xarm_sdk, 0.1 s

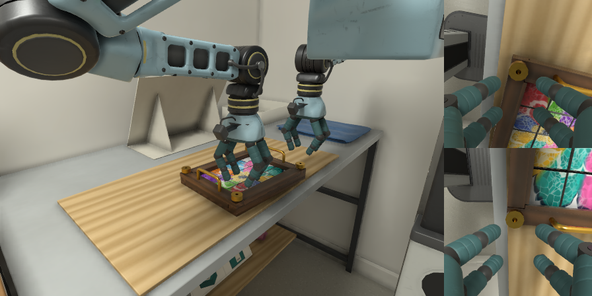R 224 -137 97, 1 0 -100, 100 2 1, 34, tips 19 -25 131, 19 25 131, -19 25 131, -19 -24 131. L 241 100 91, 0 0 -100, 99 16 0, 34, tips 18 26 131, 19 -25 131, -19 -25 131, -19 25 131. Base. Camera -76 490 332, 65 -68 -34, -72 -69 -1
right.set_servo_cartesian([224.1, -136.8, 97.4, 179.5, 0.0, 91.3])
right.set_gripper_position(257)
right.move_thumb(18.7, -24.7, 131.1)
right.move_index(18.6, 25.2, 131.4)
right.move_middle(-18.6, 25.0, 131.1)
right.move_ring(-18.6, -24.4, 131.0)
left.set_servo_cartesian([241.4, 99.8, 91.0, 180.0, -0.1, 99.3])
left.set_gripper_position(261)
left.move_thumb(18.2, 25.5, 130.9)
left.move_index(18.6, -24.9, 130.9)
left.move_middle(-18.6, -24.6, 130.8)
left.move_ring(-18.6, 24.7, 131.0)
base.move(0.0, 0.0, 0.0)

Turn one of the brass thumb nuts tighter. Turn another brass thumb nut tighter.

right.set_servo_cartesian([221.3, -137.2, 90.5, 179.7, 0.0, 92.5])
right.set_gripper_position(260)
right.move_thumb(18.8, -24.6, 131.2)
right.move_index(18.6, 25.5, 131.3)
right.move_middle(-18.6, 24.6, 131.2)
right.move_ring(-18.6, -24.5, 131.3)
left.set_servo_cartesian([241.6, 99.9, 90.9, 180.0, -0.1, 99.3])
left.set_gripper_position(265)
left.move_thumb(18.2, 25.6, 130.9)
left.move_index(18.6, -25.0, 130.9)
left.move_middle(-18.6, -24.1, 131.0)
left.move_ring(-18.6, 24.1, 131.2)
base.move(-0.1, -0.1, 0.0)
